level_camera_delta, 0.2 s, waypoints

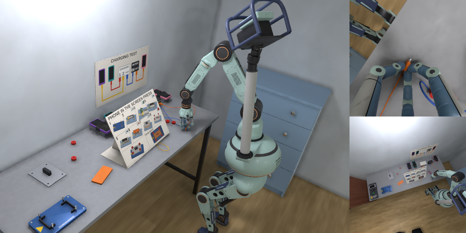R 191 1054 1629, 10 99 -4, -92 11 38, 5, tips 0 -15 147, 7 4 145, -7 5 145. Base. Camera 1072, 6 51 86, 99 -11 0

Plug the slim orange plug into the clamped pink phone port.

R500496500499500501495t500506498i498497499m504496498
